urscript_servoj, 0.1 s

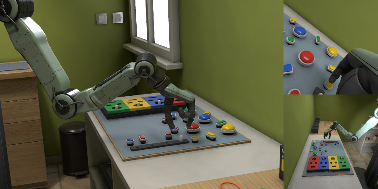R joints 15 22 99 20 -90 -29, 674 -73 84, 1 0 -100, 94 33 1, 26, tips 19 24 149, 20 87 150, 8 52 90, -13 48 79. Torso joints 611. Base. Camera 678 -1611 572, -9 97 -24, 100 8 -5
servoj([0.2695, 0.3925, 1.7353, 0.3547, -1.5660, -0.5051])
rq_move(196)
set_thumb([0.019, 0.024, 0.149])
set_index([0.020, 0.087, 0.150])
set_middle([0.008, 0.052, 0.090])
set_ring([-0.013, 0.048, 0.079])
set_torso([0.611])
set_base([0.000, 0.000, 0.0000])

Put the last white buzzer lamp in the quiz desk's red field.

servoj([0.2689, 0.3880, 1.7294, 0.3534, -1.5553, -0.5084])
rq_move(206)
set_thumb([0.019, 0.028, 0.149])
set_index([0.020, 0.083, 0.150])
set_middle([0.008, 0.052, 0.089])
set_ring([-0.013, 0.049, 0.079])
set_base([0.000, 0.000, 0.0002])
